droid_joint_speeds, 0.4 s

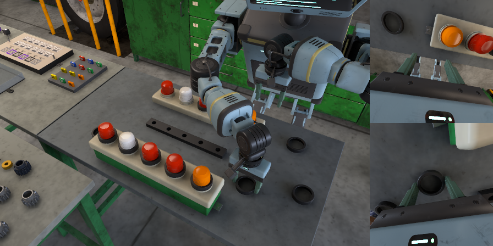R joints 119 -3 -91 53 -91 88 -117, 601 32 16, 0 0 -100, -12 -99 0, 65. L joints 136 12 -86 124 107 -88 107, 302 -1 123, 1 0 -100, -9 -100 0, 70. Torso joints 361. Base. Camera 1153 146 816, -62 -36 -70, -47 88 -4

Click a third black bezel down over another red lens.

[0.03, 0.02, 0.02, 0.03, 0.01, 0.03, 0.01, 0.47, 0.00, 0.00, 0.00, 0.00, 0.00, 0.00, 0.00, 0.36, 0.000, 0.000, 0.000, 0.000]
